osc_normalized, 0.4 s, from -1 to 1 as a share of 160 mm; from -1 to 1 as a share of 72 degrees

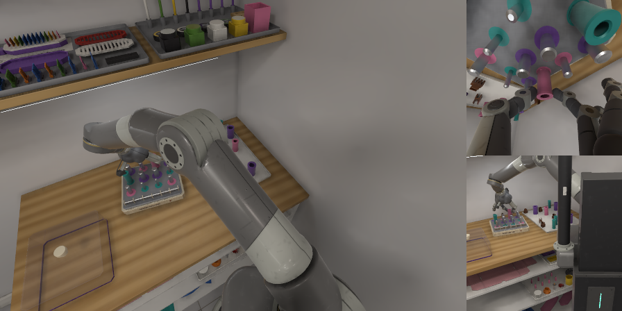R 592 517 101, 48 -15 -86, 39 92 6, 26, tips 0 -25 176, 30 111 167, 0 25 179, -30 111 168. Base. Camera 18 159 778, 66 2 -75, 3 -100 0

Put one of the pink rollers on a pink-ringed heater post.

[0.001, -0.002, -0.009, 0.000, 0.000, 0.000, 0.85, 0.000, -0.007, 0.006, 0.000, 0.000, 0.000, 0.000, 0.013, 0.005, 0.000, 0.000, 0.000, 0.000, 0.000, 0.000]
